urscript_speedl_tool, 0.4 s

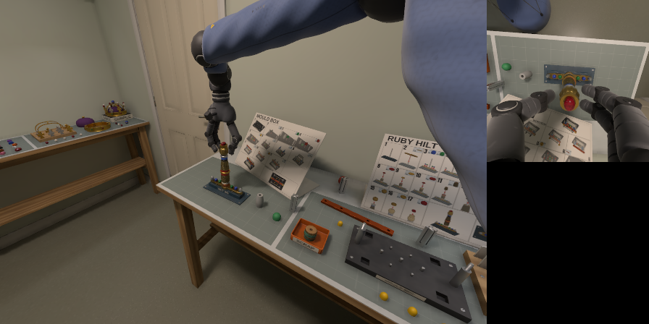R -75 301 679, 1 100 0, -82 1 57, 46, tips 0 -34 176, 15 34 178, -15 34 178. Base. Head 2 28. Camera 1365, 0 47 88, 100 0 0

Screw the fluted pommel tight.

speedl(in_tool([-0.005, 0.002, 0.001, -0.01, 0.02, -2.06]), a=5)
rq_move(178)
set_thumb([0.000, 0.000, 0.000])
set_index([0.000, 0.000, 0.000])
set_middle([0.000, 0.000, 0.000])
set_base([0.000, 0.000, 0.000])
set_head([0.00, 0.00])
